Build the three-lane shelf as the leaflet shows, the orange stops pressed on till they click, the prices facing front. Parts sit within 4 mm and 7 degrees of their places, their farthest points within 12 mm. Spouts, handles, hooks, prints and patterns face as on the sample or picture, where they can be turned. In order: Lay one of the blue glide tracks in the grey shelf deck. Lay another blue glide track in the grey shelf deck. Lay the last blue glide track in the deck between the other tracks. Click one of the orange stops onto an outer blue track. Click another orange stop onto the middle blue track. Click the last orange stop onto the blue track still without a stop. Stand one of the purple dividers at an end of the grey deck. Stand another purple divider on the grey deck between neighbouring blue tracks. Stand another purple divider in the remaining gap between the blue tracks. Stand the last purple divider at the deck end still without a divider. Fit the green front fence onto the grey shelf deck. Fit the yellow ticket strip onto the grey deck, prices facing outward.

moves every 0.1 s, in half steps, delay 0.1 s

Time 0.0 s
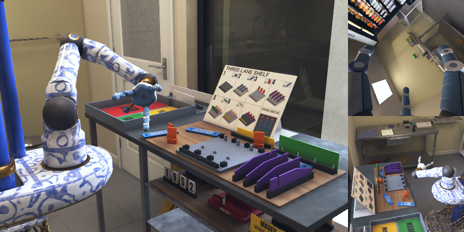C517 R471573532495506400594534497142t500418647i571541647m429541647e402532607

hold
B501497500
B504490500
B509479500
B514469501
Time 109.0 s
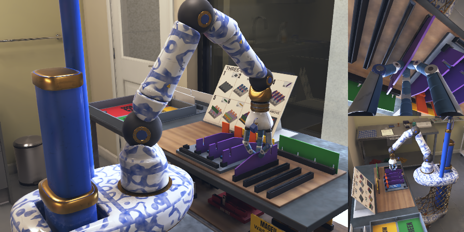C517 R567615535500600500440500580001t500489647i507504645m495504646e512504499

R493430509502510498500i474484478m527482474
R488436516505524493500i474484477
R483446523508538489500t500525484
R476454530512550488500
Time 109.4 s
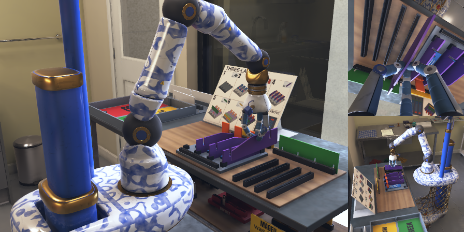C517 R565602538504600502452500588000t500490646i506504644m496504646e504501499

R473462536516556488500
R473466538521558489500
R473468536523558491500
R471468538523560495500
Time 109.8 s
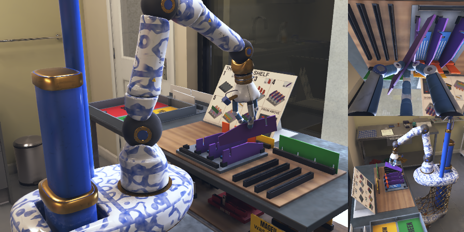C517 R560594546516598510492491599000t500490646i506504644m496504646e490497499

R469470541522562501500
R468472545523566507500
R468476545524570513500
R468480547523570517500t500525483m526481475
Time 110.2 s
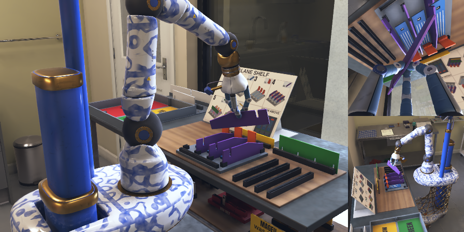C517 R552587557522596518546474585000t500490646i506504644m496504646e479496499

R468486547521570517500
R468492547521570517500
R468498545519570519500
R468504547519570521500
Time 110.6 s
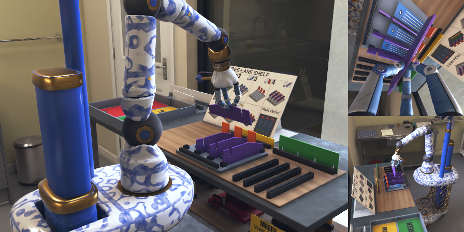C517 R545585567520596520585473544000t500490646i506504644m496504646e480496500

R468510547519570519500
R468514547515570520500
R468518545511568523500
R472522542505566523500
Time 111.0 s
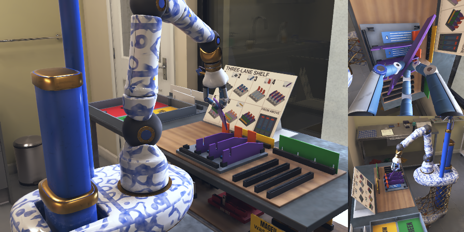C517 R538588577517596521599485492000t500490646i506504644m496504646e485496502

R474524542499564524500m525480475
R475526540495560523500
R475526540491558522500
R475528538489556520500e555524549
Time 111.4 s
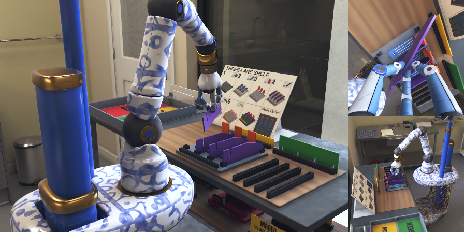C517 R532594586508599511586499448000t500490646i506504644m496504646e497500511

R477532536488554516500e550528551
R482540529488546512500
R487548522491534507500
R492550513495520505500
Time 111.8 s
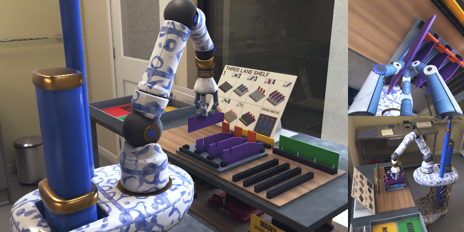C517 R528602592501600501565500424000t500490646i506504644m496504646e504505519

R497546505498508502500
R498534500500502500500
R500522500
R500510500
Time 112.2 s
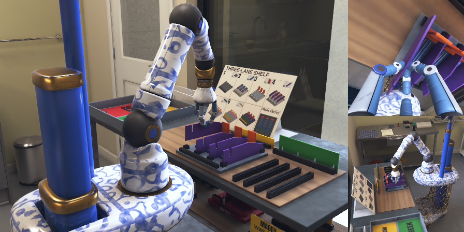C517 R527611593500600499560500420000t500490646i506504644m496504646e508508525

R500504500
Rt501525483m524479475
hold
hold
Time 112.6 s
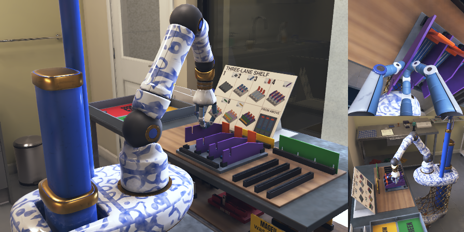C517 R527612593500600500560500420000t500490646i506504644m495504646e508509525

R498500498502502498500
R495504497506502497500
R498508498506502497500
R498512498
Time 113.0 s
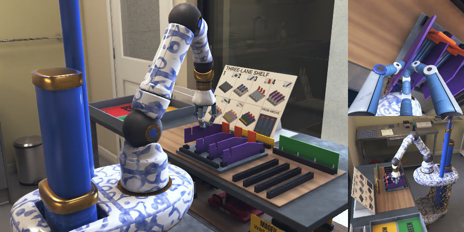C517 R527613593501600502559501420000t500490646i506504644m495504646e508508525

R500516500
R500516500
R500518500
R500520500
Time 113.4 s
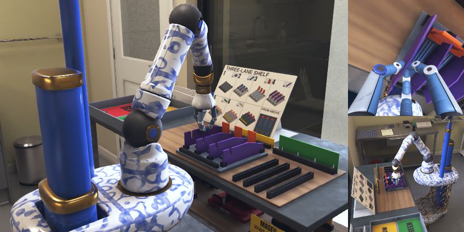C517 R527616593502600503559501419000t500490646i506504644m495504646e508509526

R502520500
R502518500
hold
Rt501525483m524479476
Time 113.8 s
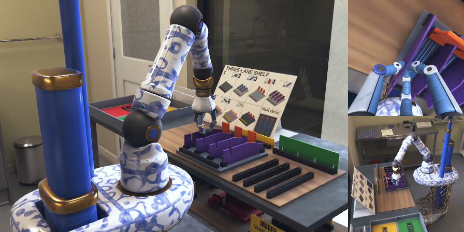C517 R527618593502600503559501419000t500490646i506504644m495504645e509509527

R500508500
hold
Rt501520488i480487484m519483483
R500504500t500507497i493495496m507494496
R500498500t500499500i501500500m499500500
Rt500499500i501501500m499500500
R500500500t500499499i501501499m499501499
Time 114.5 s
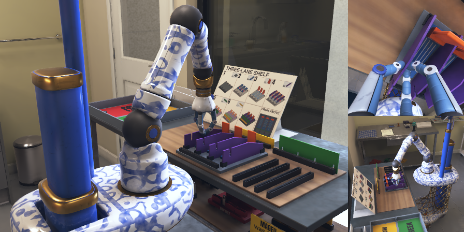C517 R527618593502600503559501419002t500488646i507505644m494505646e509509526

R500492500t500499499i501501499m498501499
R502484498t500495500i505502501m494503500
R507470495502498500500t500492500i506503501m490504500
R517458491504492497500t500494500i507503502m491503501
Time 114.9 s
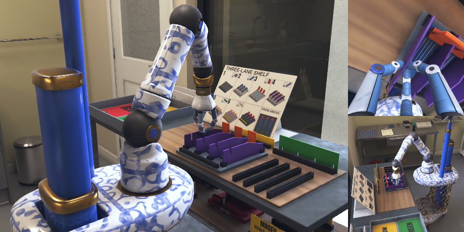C517 R527617593502600503559501419008t500485646i509507644m492507645e508509526

R536456483507482493500t500498501
R555462472510472488500
R572472463512462484500t500501500i502500501e497482448
R583480458513456478500e501486449
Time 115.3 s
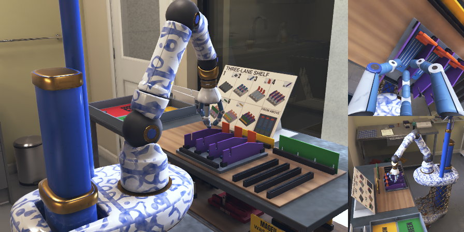C517 R536607588507599510572502431022t500480647i515509646m483510646e506504515

R588486455510456474500
R588488455506456473500
R589490457498456474500
R592492454492456475500
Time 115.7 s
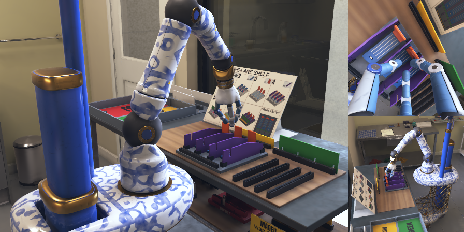C517 R556604579520596521590490459022t500481646i516509646m483510646e506502507

R593494456489456479500
R595494456485454482500
R593498456482456486500
R591500457479456493500e562532479
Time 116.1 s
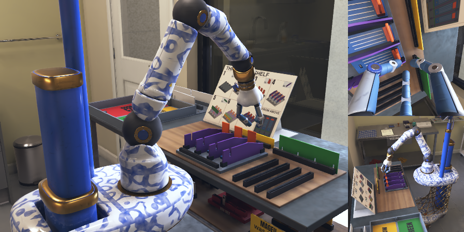C517 R574603571526594521596476489022t500481646i516509646m483510646e512504503

R591500459476456499500e574544481
R591502459475458506500
R587504461476458514500
R582506464478458517500
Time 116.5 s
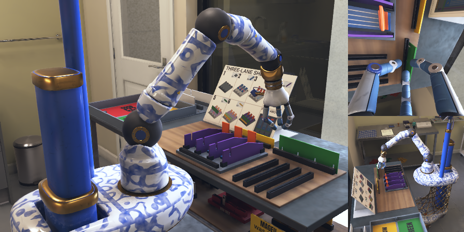C517 R594603561520597512594477525022t500481646i516509646m483510646e527513500

R576510467482462517500
R565516472486468516500
R548522481490476514500
R531528488493484507500
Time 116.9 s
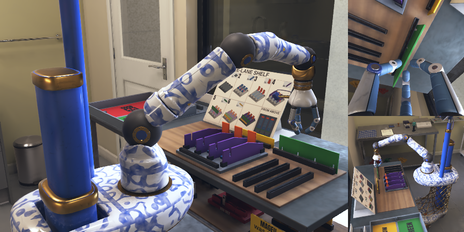C517 R612606553502600502584497555022t500481646i516509646m483510646e546534504

R515524494496492503500
R506516499
R502508500
R500502500
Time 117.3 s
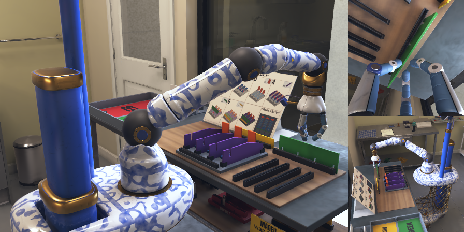C517 R615611551499600500580501559022t500481646i516509646m483510646e548538506

hold
hold
R500506500
R500512500
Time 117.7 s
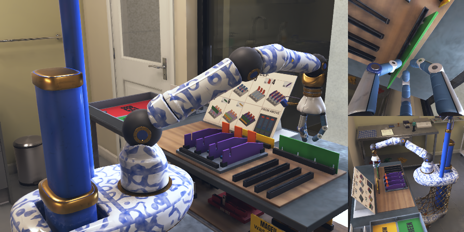C517 R615611551500600500581500559022t500481646i516509646m483510646e548538506

R500520500
R500526500500498498500
R502522500
R500514500500500500500
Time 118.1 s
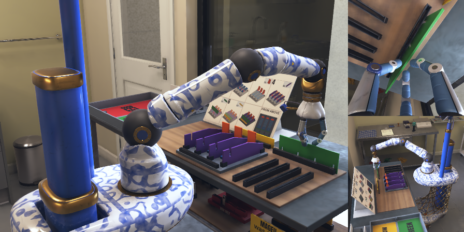C517 R615616551501600500580500560022t500481646i516509646m483510646e549539505

R500508500
hold
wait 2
R500500500t500504500i496498500m504498500
R500504498
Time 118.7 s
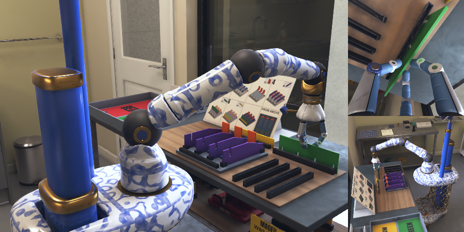C517 R615617551500600500580500560022t500481646i516509646m483510646e549540505

Rt500504500i496498500m504498500
R500500500t500504500i496498500m504498500
Rt500504500i496498500m504498500
Rt500504500i496497500m504498500
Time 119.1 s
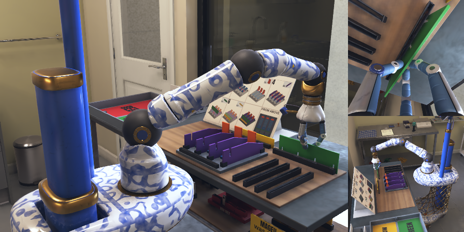C517 R615618551500600500580500560013t500485646i512507647m487507647e549540505

Ri495497500m504497500
Rt500499500i499499500m505497500
R500494500m505497500
R498486500m506496499
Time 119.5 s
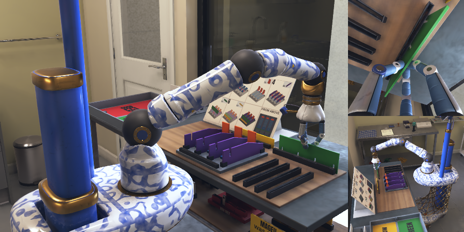C517 R615617551500600500580500560007t500486647i509506648m491505648e549540505

R496470501t500511495i487492492m512493492
R490452501501500496500t500521488i475486482m521487482
R470440504505500491500t500528482i468482472m528483472e468444474
R448438505506500487500t500526483i470483473m527483474e450422461
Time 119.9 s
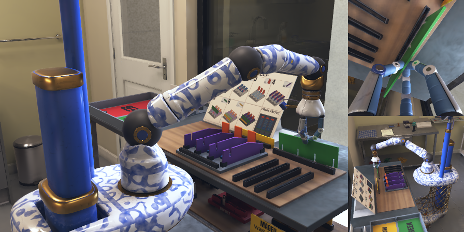C517 R614611552502600500580498560001t500488646i507504646m495504646e547536505

R428442508510500482500t500525484i471483474m528483474
R413448513513500478500
R401452514515500478500
R399458513516500482500
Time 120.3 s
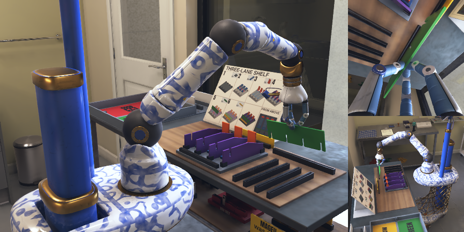C517 R597598554518598509578480559000t500489646i506504645m496504646e525511495

R399464513512498488500
R399466515509498495500
R399472517504498501500
R397478517499498510500
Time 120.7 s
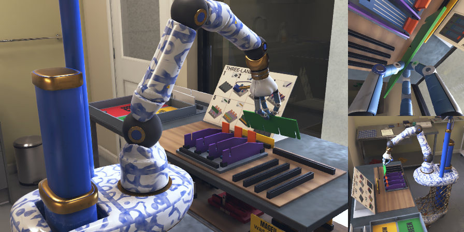C517 R575590557527595517576468557000t500489646i506504645m496504645e501499495

R398484519494500517500
R396490519491500522500
R398496521487498524500
R398500521484498527500
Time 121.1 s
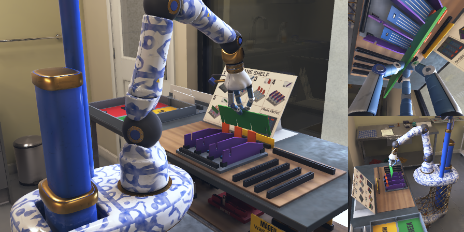C517 R552588561516598512579480558000t500489646i506504645m496504645e489497498

R410510517483498523500e519504503
R423520515486500518500
R449528511492500513500
R471534508495500509500
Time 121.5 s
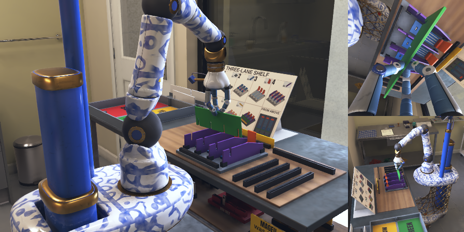C517 R533591564502600501580497560000t500489646i506504645m496504645e493497499

R488530504
R496522501
R500510500
hold
